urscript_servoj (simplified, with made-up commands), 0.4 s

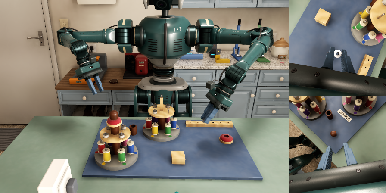R joints 102 91 -100 123 -78 65 -25, 384 -315 188, 27 39 -88, 82 -57 0, 31. L joints 101 42 -116 87 -59 49 -46, 541 150 134, 12 -48 -87, -97 -24 0, 18. Torso joints 472. Base. Camera 1435 -66 643, -91 -3 -42, -3 100 -1
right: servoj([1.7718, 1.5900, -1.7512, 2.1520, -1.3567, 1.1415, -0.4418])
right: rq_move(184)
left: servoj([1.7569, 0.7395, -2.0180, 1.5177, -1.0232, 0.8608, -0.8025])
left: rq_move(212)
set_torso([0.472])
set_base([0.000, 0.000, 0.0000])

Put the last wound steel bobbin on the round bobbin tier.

right: servoj([1.7726, 1.5905, -1.7506, 2.1519, -1.3555, 1.1421, -0.4423])
left: servoj([1.7753, 0.5832, -1.9106, 1.5107, -0.9672, 0.9990, -0.9055])
left: rq_move(255)
set_base([0.000, 0.000, -0.0002])
